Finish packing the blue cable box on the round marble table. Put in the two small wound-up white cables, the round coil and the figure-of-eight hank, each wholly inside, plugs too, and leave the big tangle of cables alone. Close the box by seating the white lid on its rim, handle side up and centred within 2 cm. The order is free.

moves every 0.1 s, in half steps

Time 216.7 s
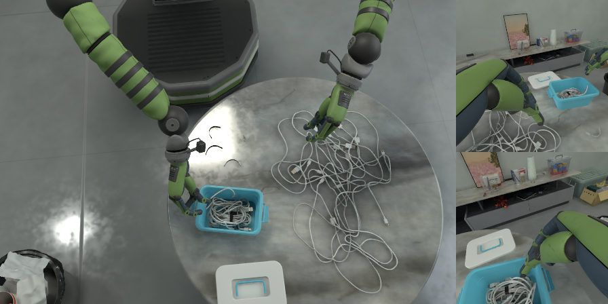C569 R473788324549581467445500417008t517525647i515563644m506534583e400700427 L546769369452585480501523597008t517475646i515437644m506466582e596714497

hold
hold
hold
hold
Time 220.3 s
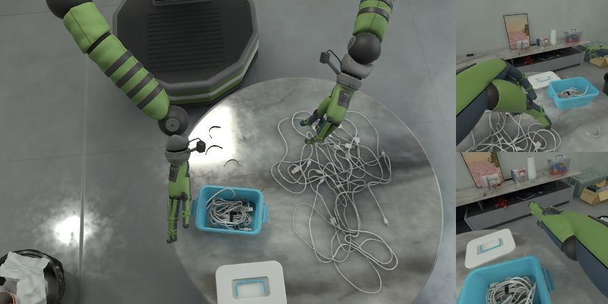C569 R473788324549581467445500417029t563622585i527662612m504671623e400700427 L546769369452585480501523597025t528484647i520424646m504465593e596714497

Rm500499501 Lt513505500i502483501m501495511
Rm500504495 Lt513505500i501483500m501494510
Lt513504500i501483500m501494510
Lt513504499i501483498m500493510
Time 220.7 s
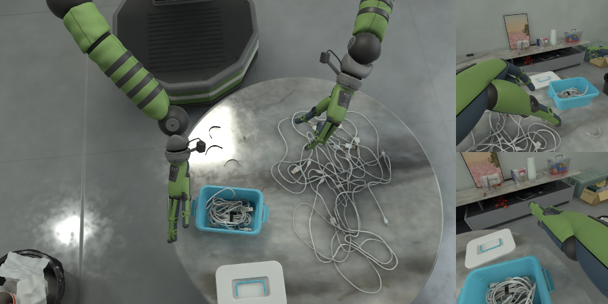C569 R473788324549581467445500417029t563622585i527662612m504670623e400700427 L546769369452585480501523597042t545487648i522402646m505459606e596714497

Rm500499500 Lt513504498i501485498m500492509
Lt513504496i501490498m500491509
Rm500499500 Lt513504496m500491509
Rm500507491 Lt512508494m500490508
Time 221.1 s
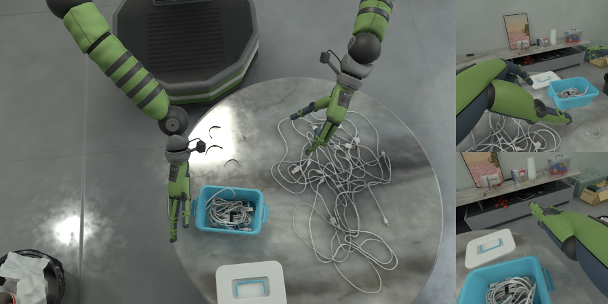C569 R473788324549581467445500417026t563622585i527662612m504665629e400700427 L546769369452585480501523597059t562492643i523390644m505448618e596714497

Lt513513493m500489508
Lt513511492m500488507
Lt513513490m500488507
Lt512513489m500487506
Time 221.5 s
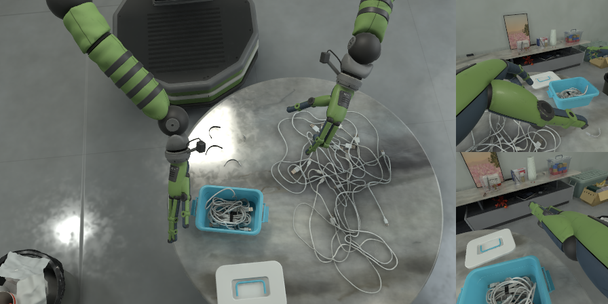C569 R473788324549581467445500417028t563622585i527662612m504670624e400700427 L546769369452585480501523597081t579507633i523390644m505433628e596714497

Lt512514489m500487505
L498498500t512512489m500486505
R498490498500498496500 L494494488500498504500t512508489m500486504
R498480494498494490500 L488490474502496508500t512500491m500485503
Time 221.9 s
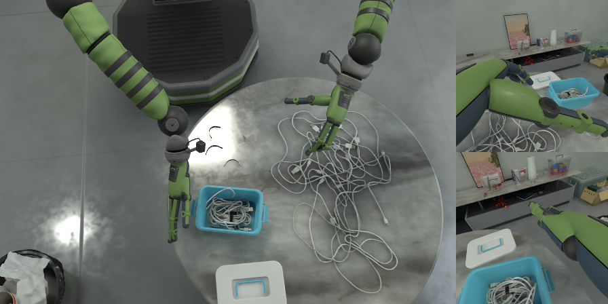C569 R473787324550580468445500416028t563622585i527662612m504670624e400700427 L545769368451585480501523597104t594521619i523390644m505415634e596714496

R498466488498490484500 L477484452502492516500t511494493m500485502
R498456484496488476500 L469480434504488522500t511491493m500485501
R500446480496484470500 L459476415506482528500t510492492m500484500
R500440476494482466500 L453472399506480534500t510493491m500484499
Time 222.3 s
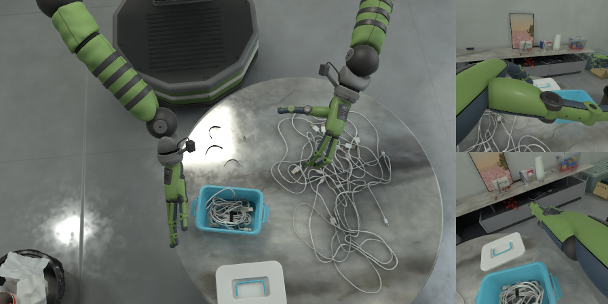C569 R474780321562573470452505413028t563622585i527662612m504670624e395699427 L540766357442579479491520598104t608511609i523390644m505395636e592717488

R500434474493480464500e446512495 L448470389507478538500t509494491m500484498
R500430472493480460500 L446470385507476540500t509495491m500486498
R500428472493478460500 L444468383507476540500t509496490m500489499
R500430472493478458500 L444468383507476538500t509496490m500492500
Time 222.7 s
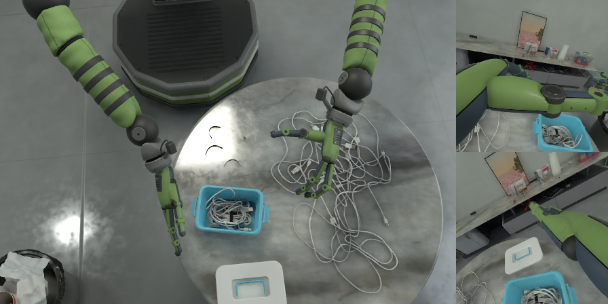C569 R475769317578557476464511407028t563622585i527662612m504670624e387700426 L531760339429566474476512596106t620505597i523390644m505377634e583721474

R502430470493478460500 L444468383507476540500t508495490m500494501
R500432470493480460500 L444468385509476540500t508495489m500495501
R502430472491480462500 L446470389507476538500t507495489m500495501
R502432474491482464500 L449472397506478534500t507495489m500494500
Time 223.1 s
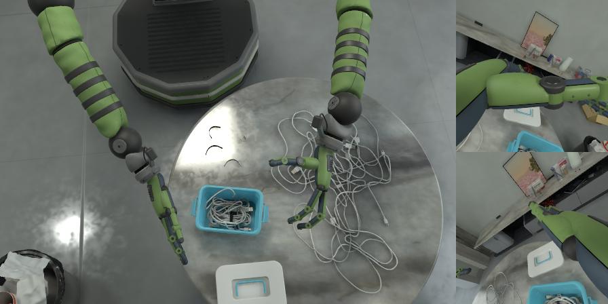C569 R476758312591539484477514404028t563622585i527662612m504670624e390700427 L522755320420551468463501593104t630498583i523390644m505370635e569725459

R504444480494484468500 L455478413504482528500t506495488m500494500
R504454484496486474500 L463482431504484524500t506494488m500494500
R502466490498488480500 L473484450502488518500t505494488m500495500
R500476494498492486500 L481488464502490512500t505494488m500495500
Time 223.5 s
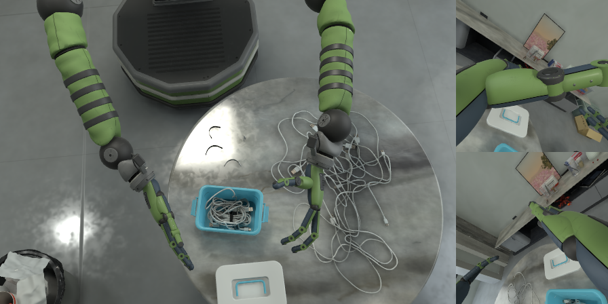C569 R477750310596525490487514402028t563622585i527662612m504670624e394705426 L517752308417541462456493590100t638491568i523390644m505362635e555727449

R500484498 L488490478t504494488m500495500
Lt504494488m500495499
Lt503494488m500494499
Lt503494488m500494499
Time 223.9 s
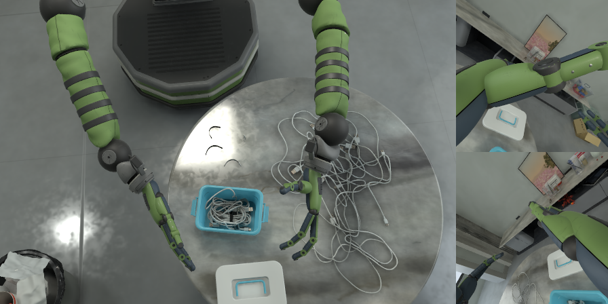C569 R477749309597523491488514402028t563622585i527662612m504670624e395707426 L516751306417540461454492589096t643483552i523390644m505355634e551726447

Lt502496491m500495499
Lt501498495m500495499
Lm500494498
Lm500494498
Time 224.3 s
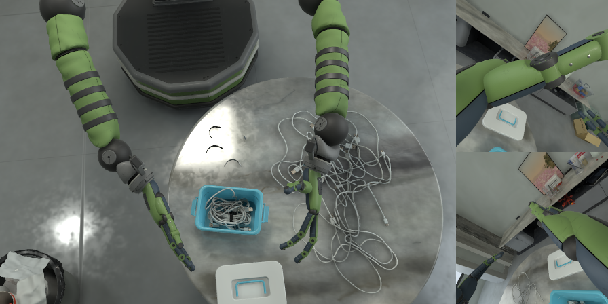C569 R477749309597523491488514402028t563622585i527662612m504670624e395707426 L516751306417540461454492589097t644480546i523390644m505347632e551726447

L500498504m500494498
Lm500495498
R498496504 L500496504m500495497
Lm500494497
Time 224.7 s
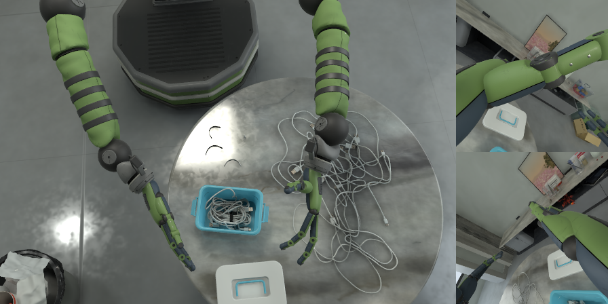C569 R477749309597523491488514402028t563622585i527662612m504670624e395707426 L516751306417540461454492589100t644480546i523390644m505340629e551726447

Lm500495497
R498498504 Lm500495497
L498498504m500495496
Lm500495497
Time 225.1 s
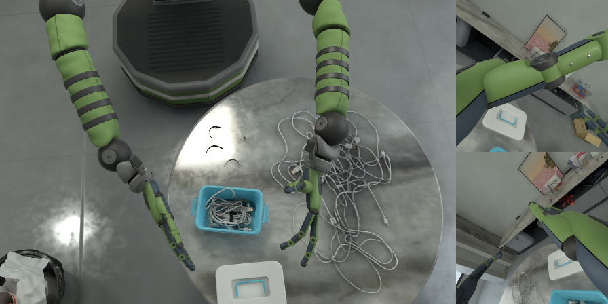C569 R477749310597523491488514402028t563622585i527662612m504670624e394707426 L516751306417540461454492589104t644480546i523390644m505333624e551726447

Lm500496497
Lm500496497
Lm500495496
hold
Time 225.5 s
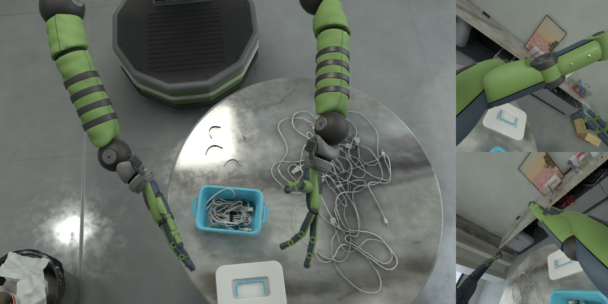C569 R477749310597523491488514402028t563622585i527662612m504670624e394707426 L516751306417540461454492589107t644480546i523390644m505326620e551726447

hold
R498500502 L498500502
R498508502e510516500 L498506502m500500499e494508496
R498518504e508526500 L498516502e492518496
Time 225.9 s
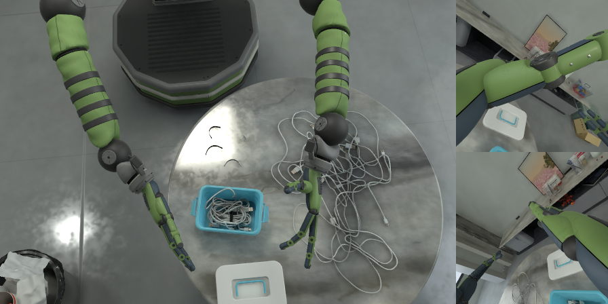C569 R477750309597523491488514402028t563622585i527662612m504670624e395707426 L516752306417540461454492589107t644480546i523390644m505326619e551727447

R500530504e508538500 L500528502m500500499e494532496
R498540504e504550500 L500540502e494546496
R498552504e504562500 L500552504500500502500e494558498
R498562502e504570500 L498562504e494566498
